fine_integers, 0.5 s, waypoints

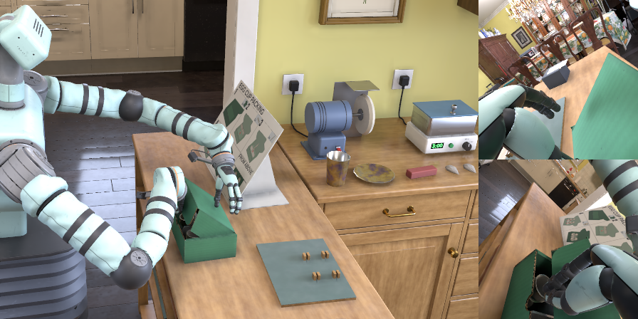R 430 -22 117, 10 15 -98, 40 90 18, 0, tips 12 36 104, 19 42 106, 4 40 105. L 559 -54 128, -15 -33 -93, -30 92 -27, 73, tips 13 4 104, 18 -81 105, 3 -82 105. Base. Camera 110 -1597 1106, 26 85 -46, 96 -27 5
42958,-2244,11741,6375,29944,2641,0,1183,3571,10353,1865,4226,10557,361,4028,10481,55870,-5366,12832,4042,-28763,4544,7293,1336,399,10417,1772,-8139,10493,339,-8169,10544,0,0,0

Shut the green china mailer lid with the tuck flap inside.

42980,-2283,9431,6159,29107,2899,0,1179,3810,10268,1772,3956,10460,348,4100,10511,55094,-5349,11839,4249,-29201,4637,7543,2023,664,10365,1773,-8157,10491,303,-8106,10468,7,1,0
